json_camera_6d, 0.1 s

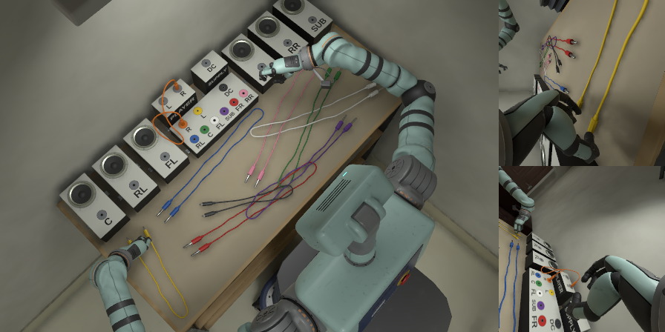R 53 -238 1349, -50 35 79, -86 -7 -51, 12, tips 14 22 91, 14 57 91, 5 36 62. L -340 232 1403, -40 -4 92, -81 48 -33, 23, tips 13 -14 91, 14 -62 92, 6 -37 62. Base. Camera 1421, 0 -34 -94
{"right": {"position": [0.053, -0.238, 1.349], "rotation": [0.126, 0.934, -0.335, -0.859, -0.066, -0.508], "gripper": 0.012, "thumb": [0.014, 0.022, 0.091], "index": [0.014, 0.057, 0.091], "middle": [0.005, 0.036, 0.062]}, "left": {"position": [-0.340, 0.232, 1.403], "rotation": [0.427, 0.875, 0.226, -0.812, 0.482, -0.331], "gripper": 0.023, "thumb": [0.013, -0.014, 0.091], "index": [0.014, -0.062, 0.092], "middle": [0.006, -0.037, 0.062]}, "base": [0.000, 0.000, 0.000]}

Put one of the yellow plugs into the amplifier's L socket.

{"right": {"position": [0.053, -0.238, 1.349], "rotation": [0.126, 0.934, -0.335, -0.859, -0.066, -0.508], "gripper": 0.013, "thumb": [0.014, 0.021, 0.090], "index": [0.014, 0.057, 0.091], "middle": [0.005, 0.036, 0.062]}, "left": {"position": [-0.341, 0.232, 1.405], "rotation": [0.432, 0.872, 0.229, -0.813, 0.487, -0.319], "gripper": 0.017, "thumb": [0.013, -0.018, 0.091], "index": [0.015, -0.057, 0.091], "middle": [0.006, -0.037, 0.062]}, "base": [0.000, 0.000, 0.000]}
